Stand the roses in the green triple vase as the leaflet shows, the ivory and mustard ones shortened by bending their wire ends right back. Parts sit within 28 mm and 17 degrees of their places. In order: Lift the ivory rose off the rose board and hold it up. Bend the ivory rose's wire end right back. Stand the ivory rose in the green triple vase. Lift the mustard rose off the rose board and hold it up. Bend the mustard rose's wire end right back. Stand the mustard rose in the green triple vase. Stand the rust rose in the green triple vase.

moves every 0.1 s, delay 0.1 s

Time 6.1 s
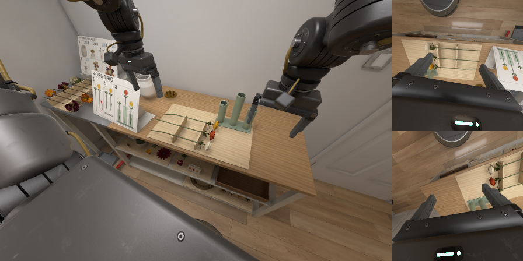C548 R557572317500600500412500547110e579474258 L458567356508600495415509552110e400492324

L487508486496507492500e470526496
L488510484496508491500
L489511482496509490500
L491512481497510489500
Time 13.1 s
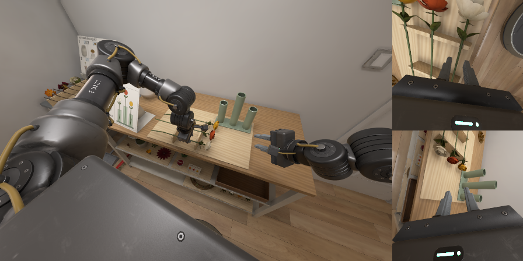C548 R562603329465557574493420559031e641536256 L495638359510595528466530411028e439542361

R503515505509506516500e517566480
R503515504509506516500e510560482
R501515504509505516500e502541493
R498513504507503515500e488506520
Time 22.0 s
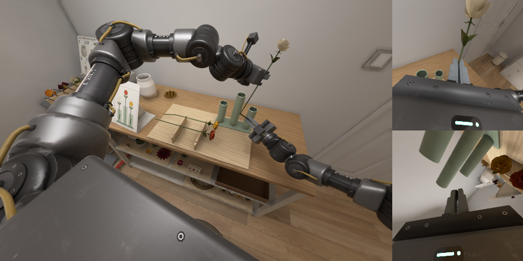C548 R569612374458501591445579474005e629583264 L571558372585536539543498410002e450529359

R507485504509500482500
R506484503509500482500
R506483502509500482500e504480504
R505483502509500482500
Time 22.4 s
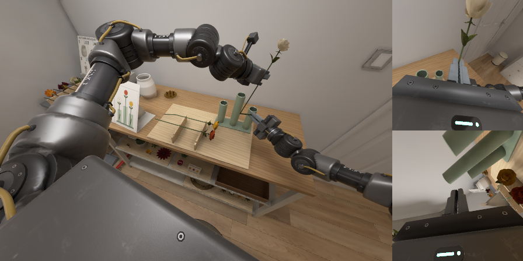C548 R571607375458501591465592483005e631578265 L571558372585536539543498410002e450529359

R503483502509500482500
R502483501508500482500
R501483501508500482500
R500482500509499482500
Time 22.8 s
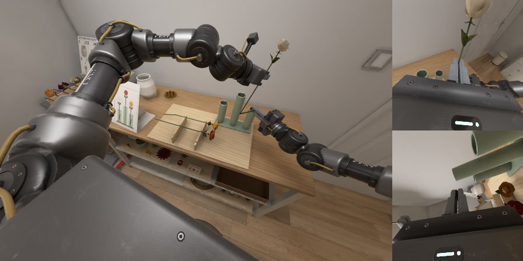C548 R573599376458501591495600496005e632568267 L571558372585536539543498410002e450529359

R499483500509499482500
R498483499509500482500
R496483498509500482500e500480504
R495483498509500482500
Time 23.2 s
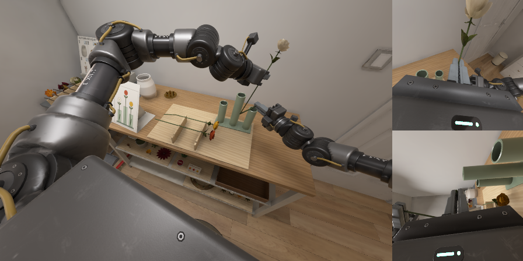C548 R573593376458501591518598507005e633563267 L571558372585536539543498410002e450530359

R494483498508499482500
R493484497508499482500
R492485496509500482500
R491485496509500482500
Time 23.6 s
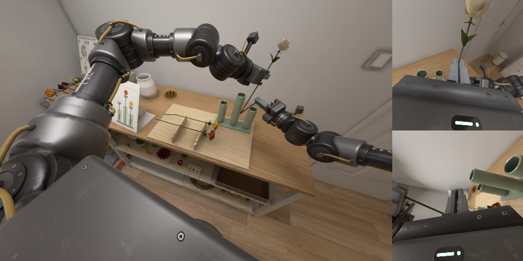C548 R570586375458501591543588519005e633554269 L571558372585536539543498410002e450529359

R490486496509499482500e500491501
R489487495508499482500e501493499
R489488495508500482500e499490501
R489488495509500483500
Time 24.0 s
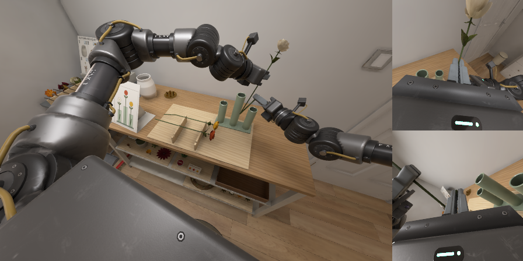C548 R566581373458501591564571529005e633550269 L571558372585536539543498410002e450529359

R490491495507499486500
R492494496505499490500
R495497498503500495500
R498499499501500498500
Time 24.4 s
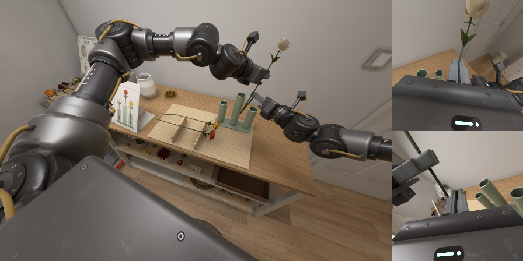C548 R562576371458501591578552536005e632545270 L571557372585536539543498410002e450529359

hold
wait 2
R500500500500500500510
R502500499500500500505
R505500492
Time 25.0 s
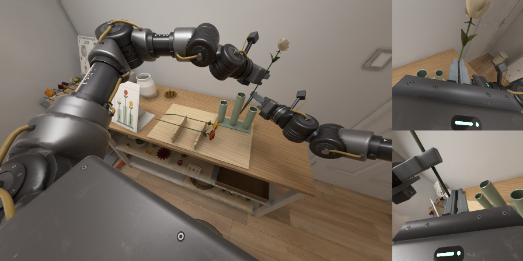C548 R562576371458501591578551536005e632545270 L571558372585536539543498410002e450529359

R509500482e513504485
R514500471e523509474
R517500463500500501500e525509468 L498499503
R517502462499500503500e523505468 L492501509503498499500e491504501
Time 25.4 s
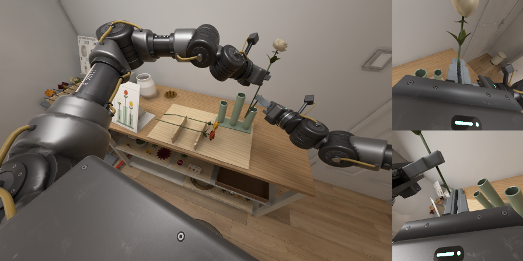C548 R567576362459501591578551535008e639548261 L571558371585537538542497409006e450530359

R514504463497499506500 L483503517504497497500e480509502
R512511464495499510500 L473509524505496495500e470519503
R510521461494500513500 L466512533506495494500e462528502
R507531464493500514500 L465513538506494492500e461531500
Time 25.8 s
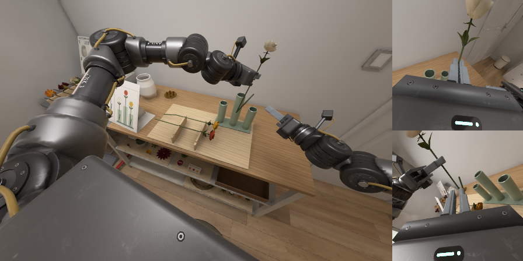C548 R573581346458501591571563532009e647553248 L561561381584529545548500412002e439537360

R503536471493500515500e507542477 L468512539506493491500
R498543478493500515500e502548482 L472512543506492491500
R493546484494500514500e496545491 L477511544507492491500
R490547490494500514500e490540501 L483509543507492491500
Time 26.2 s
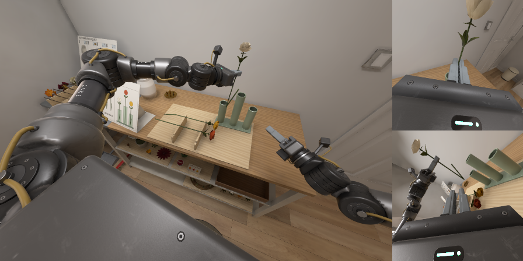C548 R572598336458501591556579525009e648570241 L549566399582514556557501418001e427549359

R488548493493500514500 L488507540506493491500
R488543496493500513500 L495504531505494492500
R489536498494500512500 L500502520504496495500
R492527499496500510500 L501501510502497497500
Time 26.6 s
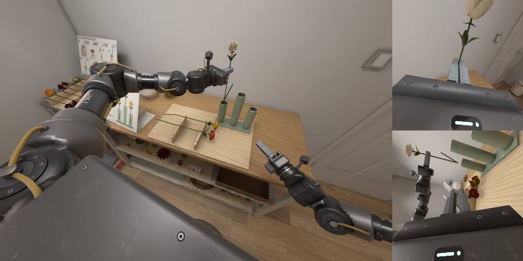C548 R568614334458502591542589517009e644581242 L546568411578502563563500422002e428556359

R494519499497500507500 L500500503501499499500
R497509500
hold
hold
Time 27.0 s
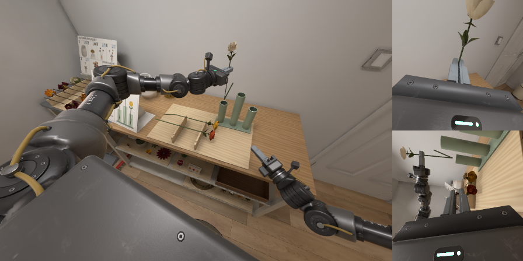C548 R566621334457502590534593514009e641589243 L546568413577500564564500423002e429558359

hold
R495492510498501504540e496497511
R489485522496503509540e492495520 L500499500
R485479533494503514540e488494527 L499500501500500499500
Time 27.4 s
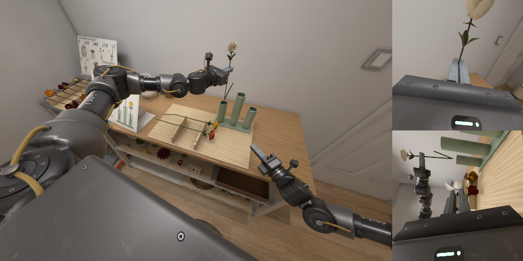C548 R564619337458502591530595512010e640588244 L546568413577500564564501423002e429558360

R484476538493504517540e485494529 L499500501
R484475539493504518529e484494529
R484476537493504518500e483494528
R486478535493504519500e483495526
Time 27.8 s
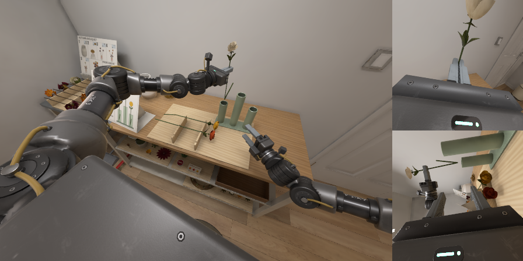C548 R558610352463501593507600502060e635586255 L546568413577500564564500423002e429558359

R488480533493504519500e483495524
R489483532494504519500e482497522
R489484532494504519500
R490486530494504518500
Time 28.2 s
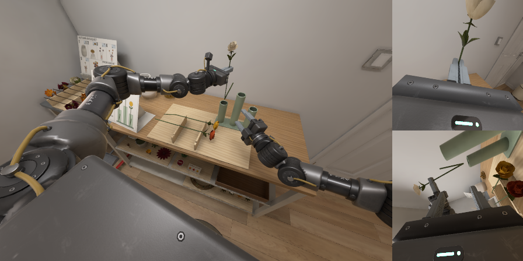C548 R553602366468500595479598493060e627584266 L546568413577500564564500423002e429558359

R491486529495504519500
R493488527495504519500
R493489526495503519500
R494491525495503519500
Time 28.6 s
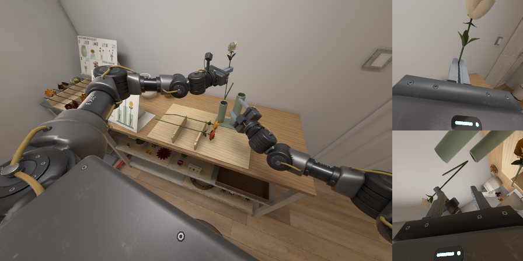C548 R549596379473499596453587488060e619585273 L546568413577500564564500423002e429558359

R495492525495504519500
R496493524496504519500
R496493523496503519500e480505511
R496495522496503519500e479505510
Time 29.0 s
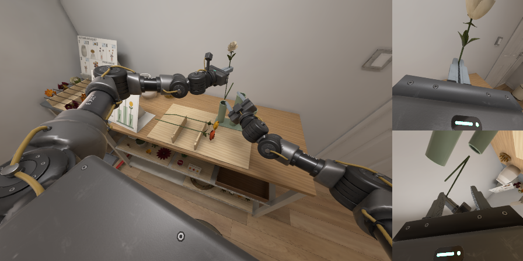C548 R547593389478498598430570486060e611588278 L546568413577500564564500423002e429558359

R497495522497504519500e478506509
R498497521497504520500e477507509
R498497521497503520500
R499497520497503519500
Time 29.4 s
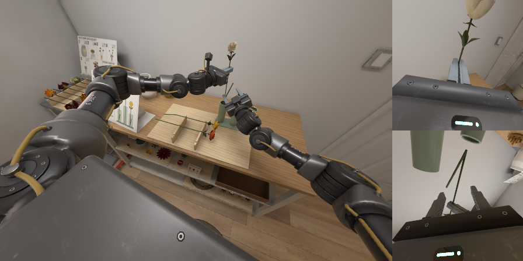C548 R546591399484498599412546487060e602590282 L546568413577500564564500423002e429558359

R499497520498503519500
R499498520498504519500
R499499519498504519500
R499499518499503518500
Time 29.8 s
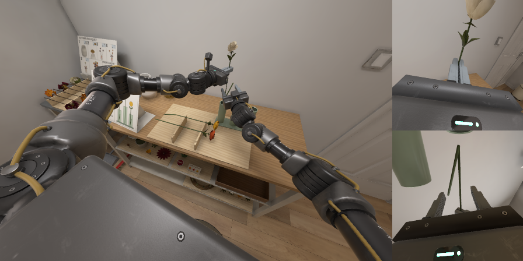C548 R545591407489497599402520490060e591593285 L546568413577500564564500423002e429558359

R500499516499502516500
R500499511499502511500
R500499507500501508500
R500500503500501504500
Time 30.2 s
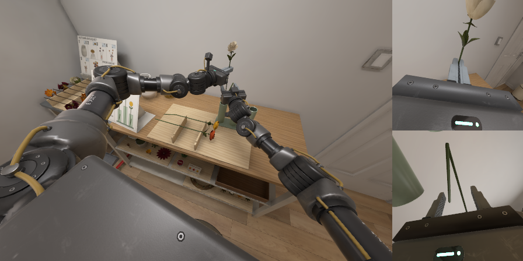C548 R545590414493496600400498493060e580593288 L546568413577500564564500423002e429558359

hold
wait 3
R500499500
R501498500
hold
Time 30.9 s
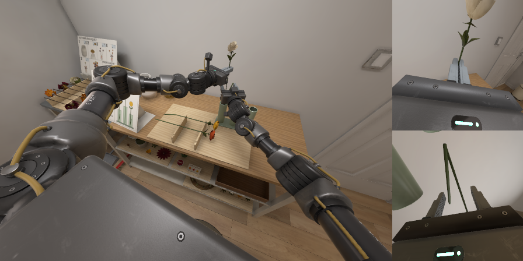C548 R545590414493496600400497493060e579593288 L546568413577500564564500423002e429558359

hold
hold
R499500500500500500460
R498500500500500500460
R498500500500500500460
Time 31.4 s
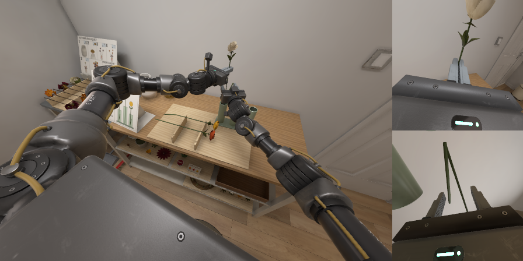C548 R545590414493496600400497493060e580593288 L546568413577500564564500423002e429558359

R499500499
hold
hold
R500499500500500500464
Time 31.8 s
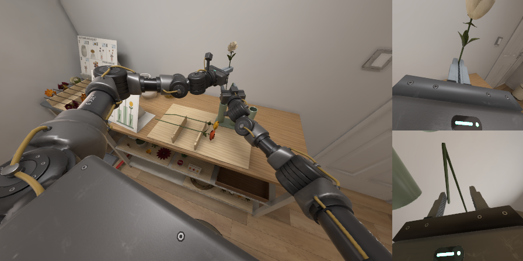C548 R545590414493496600400497493049e579593288 L546568413577500564564500423002e429558359

hold
hold
R501500500500500500497
hold
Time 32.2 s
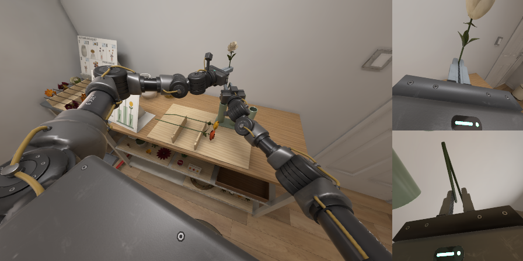C548 R545590414493496600400497493018e579593288 L546568413577500564564500423002e429558359

R501500500
hold
hold
R500500500500500500513
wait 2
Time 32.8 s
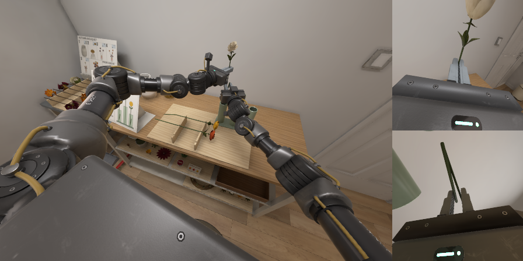C548 R545590414493496600400497493018e579593288 L546568413577499564564500423002e429558359

hold
R500500492500499500500
R501502479500497500500
R504505465499495500500e539516480
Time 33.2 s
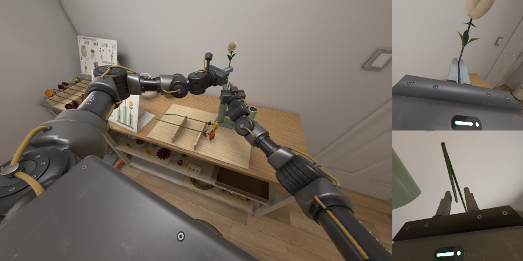C548 R545590413493496600400497493030e580593288 L546568413577500564564500423002e429558359

R506507454499493500500e547518473
R508510448499492500500e549519467 L501507499
R509513446500491499500e546519463 L499520501499500500500
R510515448500492499500e542516462 L498535502
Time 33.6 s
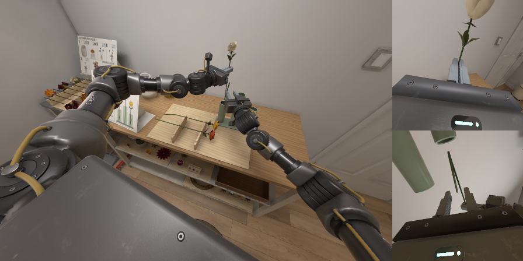C548 R547593393483498598402497483030e602603274 L546570413577500564564500423002e429560359

R511518448499492499500e539514460 L498547503498500499500
R512519450499493500500e535511460 L498554503498500498500
R514521450499493500500 L498556503498500499500
R515523450500493500500 L498552503498500499500
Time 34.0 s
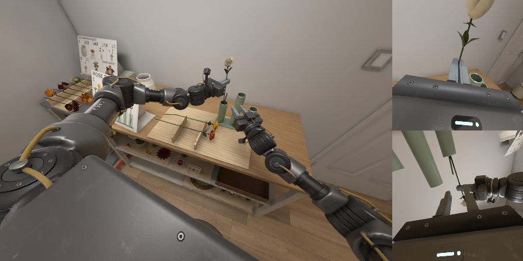C548 R552600374474500597403498474030e614607261 L546587414577501564564497423002e432569358

R515523452500494499500 L498543502498500499500
R516524452500494499500 L498533501
R517524453499494500500 L499522501499499500500
R517524456499494500500e523497458 L499513501
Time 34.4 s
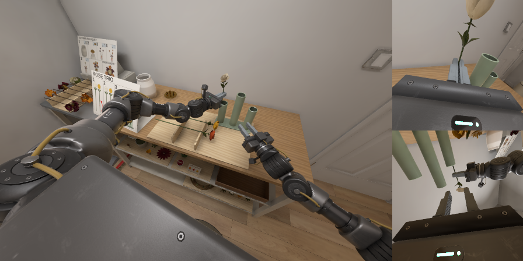C548 R558609354466501594406499466030e626610242 L545606415577501564564494423002e435580356

R515522461500495500500e519496464
R513519469500496500500
R509514477500497500500
R505509486
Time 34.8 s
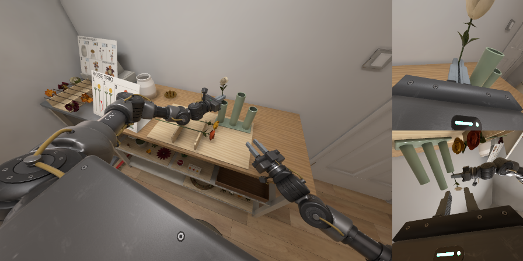C548 R564618338459502591409498459030e634609227 L545609415576502564564494424002e436582355

R502504494500499500500
hold
hold
hold
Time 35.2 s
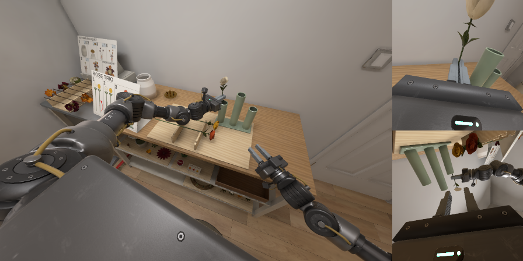C548 R566621334458502591409498458030e635609223 L545609415576502564564494424002e436582355

L500500499500501500528
hold
hold
hold
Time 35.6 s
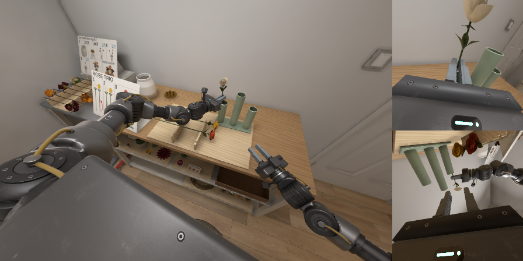C548 R566621334458502591409498458030e635609223 L545609415577502564564494423014e436582355

hold
hold
L498499499
L491499493500500501500
L483499486500501503500
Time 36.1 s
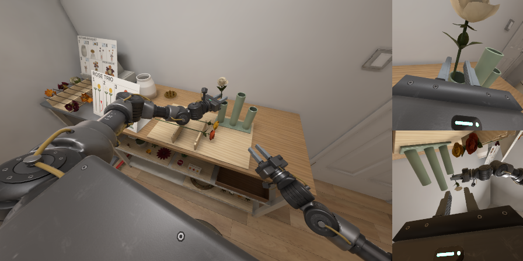C548 R566621334458502591409498458030e635609223 L544609415577502564564494423030e435582355

L476500480500505509500e469480500
L473501477501508514500e464471500
L475502478501509516500
L478505479500509517500
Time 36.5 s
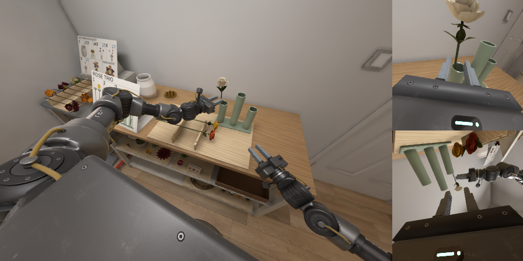C548 R566621334458502591409498458030e635609223 L536609408580510559560502420030e424575355

L480505483500509518500
L481506485501509518500
L482507486501509518500
L483508487501508518500
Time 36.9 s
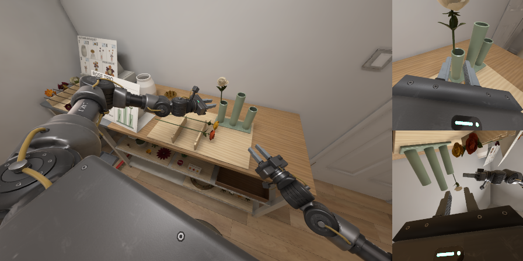C548 R566621334458502591409498458030e635609223 L527611400582530550547516413030e413564354

L484508490501508518500
L485509492501508518500
L488510493501508518500
L488511493501507519500e508478505
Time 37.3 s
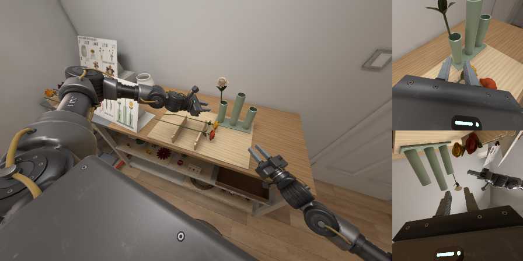C548 R566621334458502591409498458030e635609223 L520615396577549541531528409030e410556353

L489511495501507519500e512479505
L490511497502507518500e515482506
L491513498501506518500e518483506
L492513499501506519500
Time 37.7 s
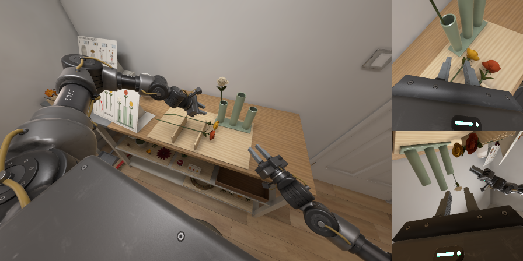C548 R566621334458502591409498458030e635609223 L515621394564569535511537408030e415546356

L493514500501506519500
L494514501502506519500
L494516502501506519500
L495516503501505519500
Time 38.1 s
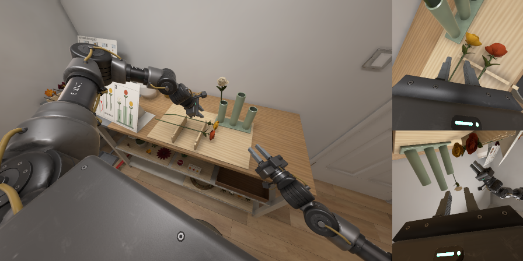C548 R566621334458502591409498458030e635609223 L512626394548582532494539408030e424542358

L495517504501505519500
L496517504501505518500
L497516505501504517500
L498514504501503515500e534507503
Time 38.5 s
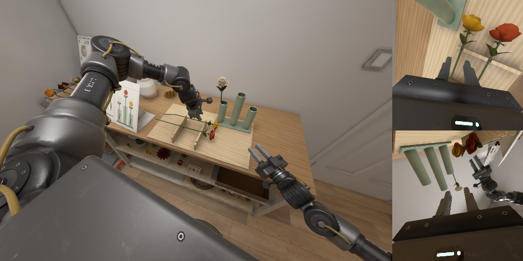C548 R566621334458502591409498458030e635609223 L510633396525592530475536410030e442539360

L498511503501502512500e524507501
L498508502501501508500e517504500
L499504501500501504500e510502500
hold
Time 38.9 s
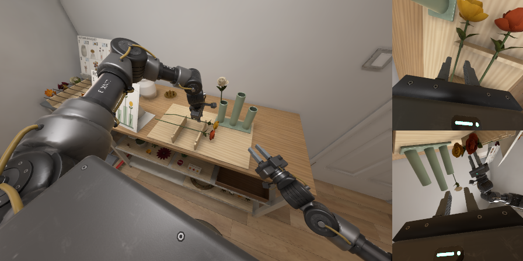C548 R566621334458502591409498458030e635609223 L509637397512594530468533411030e449541361

hold
hold
hold
hold
L502514504
